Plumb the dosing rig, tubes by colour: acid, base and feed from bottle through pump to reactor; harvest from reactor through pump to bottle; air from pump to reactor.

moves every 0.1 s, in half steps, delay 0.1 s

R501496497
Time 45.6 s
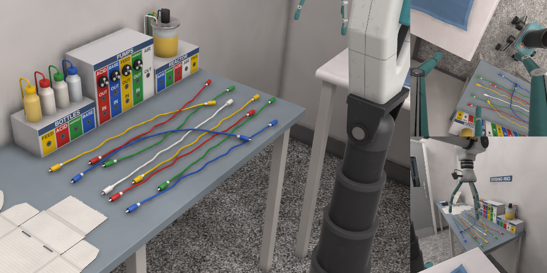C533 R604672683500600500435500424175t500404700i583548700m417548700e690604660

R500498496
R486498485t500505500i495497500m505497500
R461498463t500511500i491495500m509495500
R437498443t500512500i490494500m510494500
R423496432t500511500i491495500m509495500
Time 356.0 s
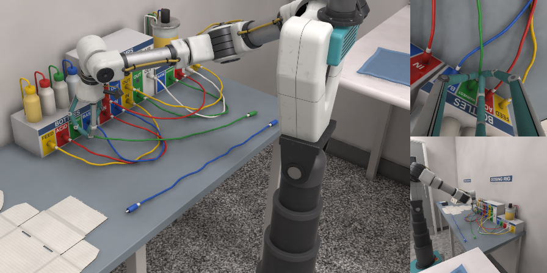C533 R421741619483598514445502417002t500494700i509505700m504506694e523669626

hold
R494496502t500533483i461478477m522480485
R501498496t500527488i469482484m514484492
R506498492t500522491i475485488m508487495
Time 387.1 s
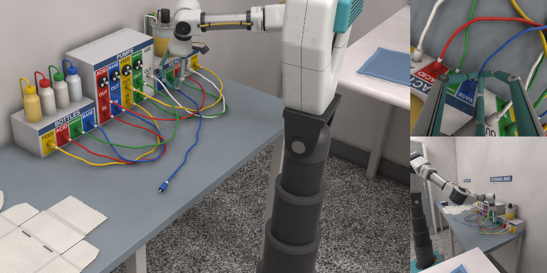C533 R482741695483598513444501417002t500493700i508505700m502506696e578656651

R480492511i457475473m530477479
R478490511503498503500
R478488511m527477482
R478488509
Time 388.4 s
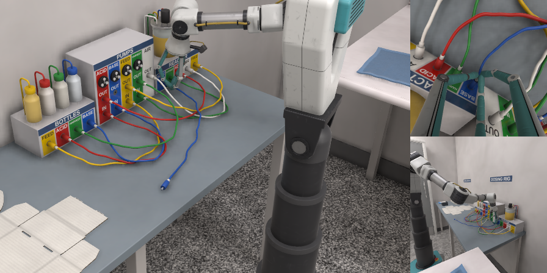C533 R481741696483598514444502417002t500494700i508505700m504505694e577656651

R508498491t500515494i482489492m502492498
Rt500510497i489493496m496496502
hold
hold
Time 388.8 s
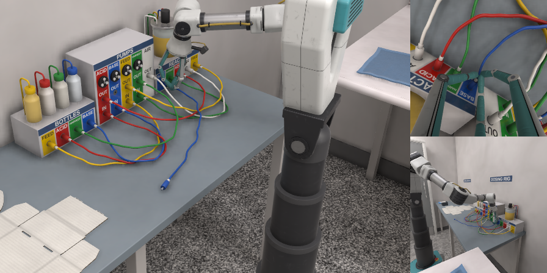C533 R481741696482597514444502417002t500492701i509505700m503505695e579656651

Rt500510496i490494496m496496501
Rt500511496i489494496
Rm497495501
Rt500509496i490495496m496497501
R501496497t500500498i498499498m489500503
Rt500491499i506504499m482504504
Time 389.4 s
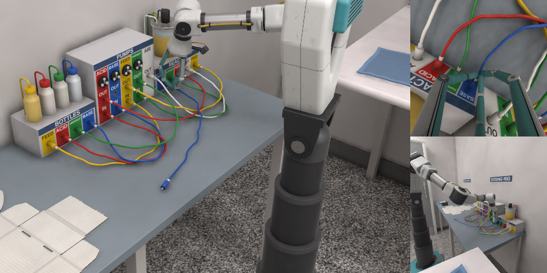C533 R481741696482597514444501417003t500492700i509505700m502505695e579656651

Rt500488499i509505499m481505504
R501490497t500489500i510504500m481506504
R502480493500498500500t500495500i505502500m489503502
R505460482501492497500t500499500
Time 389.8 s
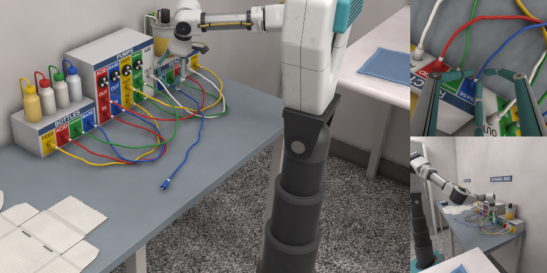C533 R481740695482597514444502417030t500479699i518510699m481511700e579656651

R509442463503482495500m500499500
R509428444503472495500m503499499
R511424429504462492500
R509430419503456491500m502500500
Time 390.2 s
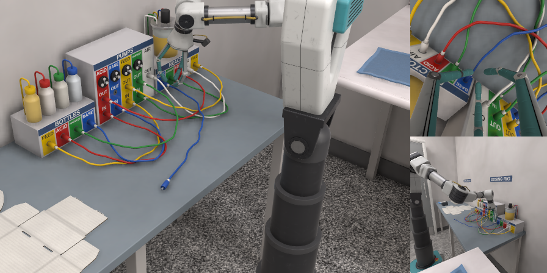C533 R483729687483598513459505409029t500479699i518510699m481510699e584652654

R509440413504452488500
R509460411503450489500
R510482408503450489500
R511500404503450489500
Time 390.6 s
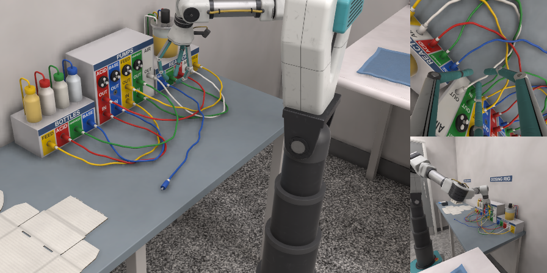C533 R485723672486598511486509401029t500479699i518510699m482510700e586649656

R510510402503452489500
R510514402501452491500
R510516402501452491500
R510518402501450491500
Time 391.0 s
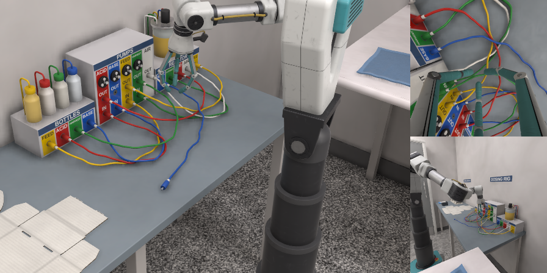C533 R486726658488599509511510401029t500479699i518510699m482510700e586650655

R510518402501450491500
R508518403499450492500
R511516404499452492500
R511516404499452492500
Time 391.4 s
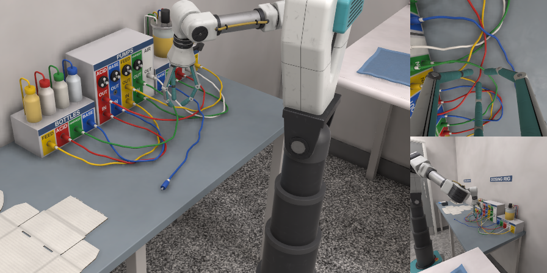C533 R488729642491599507539510408029t500479699i518510699m482510700e584653653

R510516402499450492500
R510518402499450492500
R510518402499450492500
R510518402498450494500
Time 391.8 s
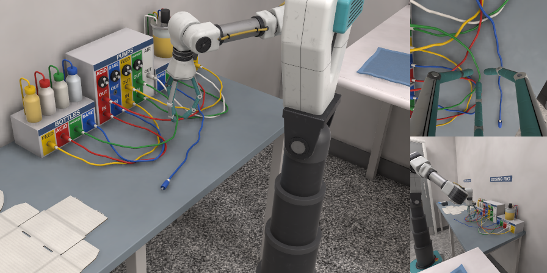C533 R490732627494600504563507423029t500479699i518510699m482510700e581656651

R508516403498450494500
R511516404498450494500
R508516403498452494500
R509518405498452494500
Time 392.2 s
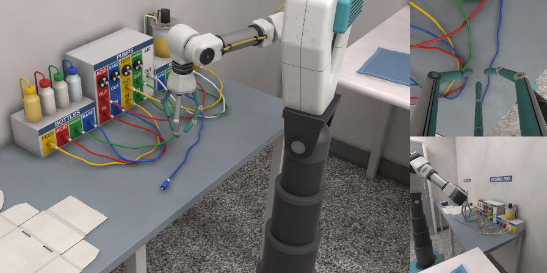C533 R491736609497600502585504447029t500479699i518510699m482510700e576659648

R509518405498452494500
R510516415496456495500
R509512432497466497500
R506506454497478499500
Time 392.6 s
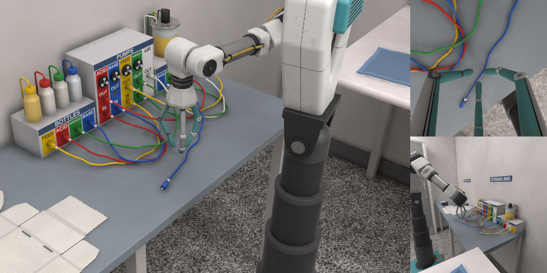C533 R493739596499600500595501468029t500479699i518510699m482510700e570663645

R502502474499488498500
hold
R501498496
hold
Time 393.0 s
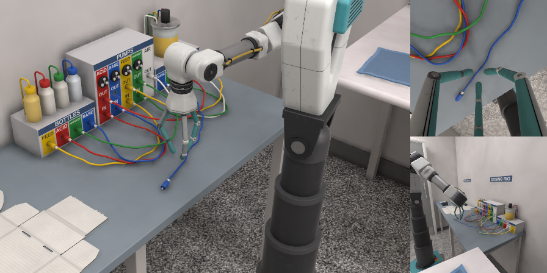C533 R493739594500600500596500472029t500479699i518510699m482510700e569664644

hold
hold
R495504478
R488512456
R477522423500498500500
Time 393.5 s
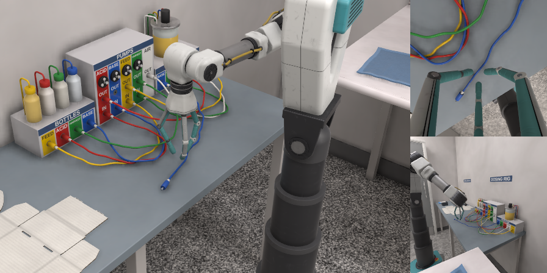C533 R492740591500600500596500471029t500479699i518510699m482510700e567665642

R471530404
R473536410
R479538429e471536450
R488534458
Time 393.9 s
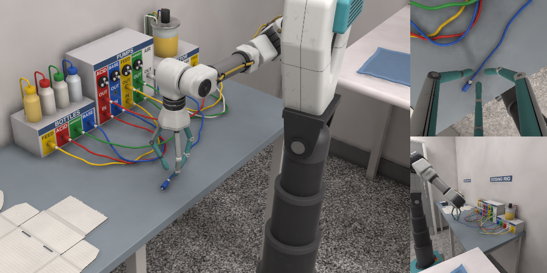C533 R488745577500600500596500472029t500479699i518510699m482510700e559671633

R495528478t500502500i498499500m503499500
R499518492t500505500i496498500m504497500
R501510496m504497500
Rt500505500i497498500m504497500
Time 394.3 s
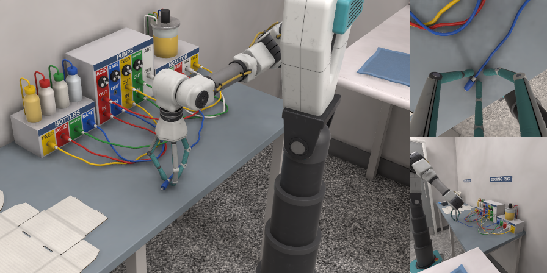C533 R487749575500600500596500472021t500483699i515508699m486509699e559673631

Rt500504500i497498500m504497500
Rt500504500i497498500
Rt500504500i497498500m504498500
Rt500504500i497498500m503498500
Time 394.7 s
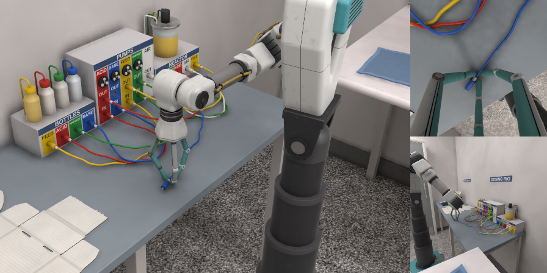C533 R487749575500600500596500472012t500488699i512507699m490506699e559673631

R502502499t500504500i497498500m503498500
R504488499t500505500i496498500m503497500
R504472499t500505500m499500500
R502456499t500501500i496497500
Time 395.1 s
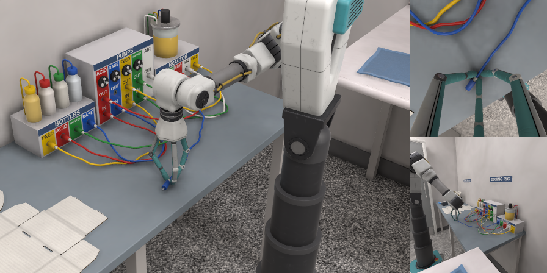C533 R487747575500600500596500472009t500490700i510506700m491507700e559673631

R500450500t500500499i495497500
R502462499i495496499
R501478497i494496499
Ri494496499
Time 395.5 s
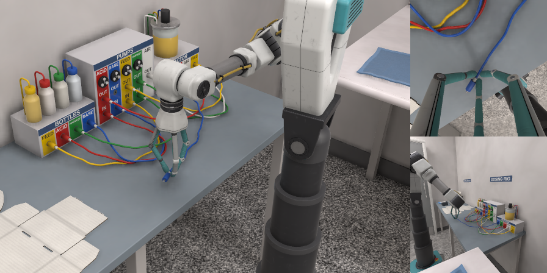C533 R487741575500600500596500472009t500488700i507504701m490507699e558671633

Ri494496499
Ri493496499
Ri493496499
Ri495498498m501499500
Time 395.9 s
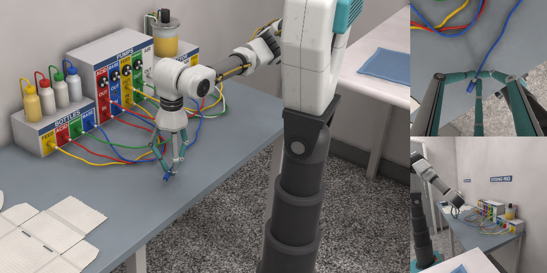C533 R487741575500600500596500472007t500487700i505503701m490506699e558671632

Rt500507497i490495495m507495497
Rt500512496i485492492m512493495
Rt500513496i483490492m513492495
Rt500510497i486491493m508494497
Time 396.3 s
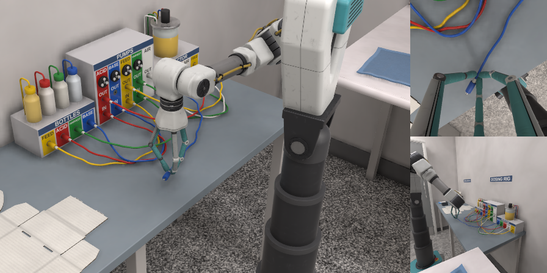C533 R487741575500600500596500472002t500489699i504503700m497505697e558671632

Rt500506498i490493495m501496499
R500496500t500505498i491494496m499497500
R498492507501506502500
R493484517503516503500
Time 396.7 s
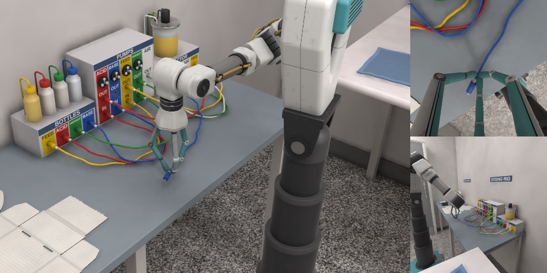C533 R487741575500600500596500472002t500489699i505503700m496505697e558671633

R487474532503528503500
R482466542504538505500
R479460551504546505500
R478458554502548508500
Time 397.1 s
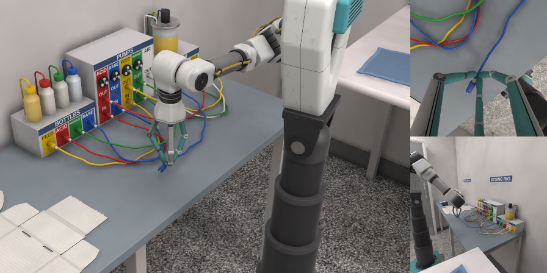C533 R484735583497600502587503451003t500488699i505503700m496504698e559670634

R478458556502550508500
R478458556502550508500
R478458556502550508500
R476462556502548508500
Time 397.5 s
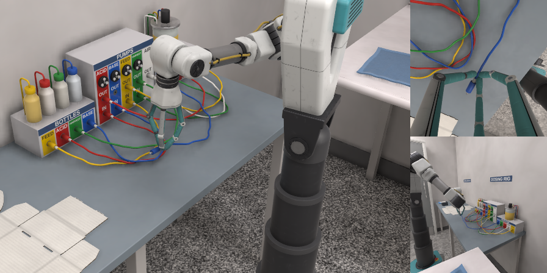C533 R480730591494600504572507431003t500488699i505503700m496504698e561669636

R477468558502548508500e510500505
R475474559502548508500
R475480559501548508500
R475484559501550508500
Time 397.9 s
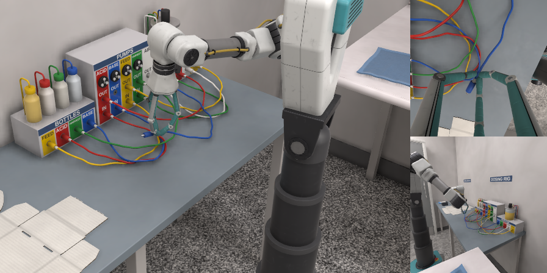C533 R475725603491599507547510412003t500488699i505503700m496504698e562669637

R476488561501550508500
R476490561501550510500
R476490561499548511500
R476490561499548511500
